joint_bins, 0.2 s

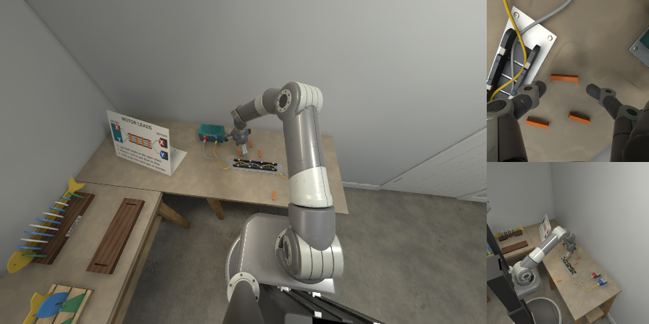R joints -9 59 25 85 -43 48 1, 624 280 851, 1 4 -100, 85 53 3, 64, tips 0 -47 175, 30 126 156, 0 40 178, -30 126 156. Torso joints 838. Base. Camera 8 166 1693, 52 8 -85, 15 -99 0

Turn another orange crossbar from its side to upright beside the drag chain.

136 131 136 129 133 127 116 108 128 128 128 128 128 128 128 128 128 128 128 128 128 128 128 128
